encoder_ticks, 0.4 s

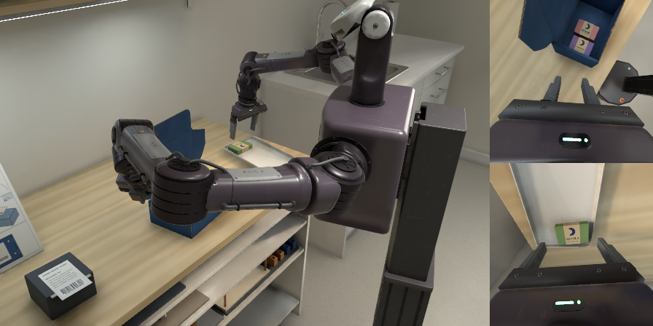R joints 109 62 -125 70 -68 10 -58, 544 -516 86, 14 -6 -99, 39 92 0, 102. L joints 107 48 -107 95 -58 25 63, 549 132 171, 9 -48 -88, -99 -16 -1, 40. Torso joints 737. Base. Camera -35 983 850, 31 -81 -49, -93 -36 1
3293,2756,624,2847,1270,2158,1385,102,3265,2590,827,3128,1391,2334,2769,40,737,0,0,2048

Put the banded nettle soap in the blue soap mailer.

3219,2730,627,2811,1336,2166,1388,102,3265,2591,827,3129,1391,2334,2770,40,737,0,0,2048
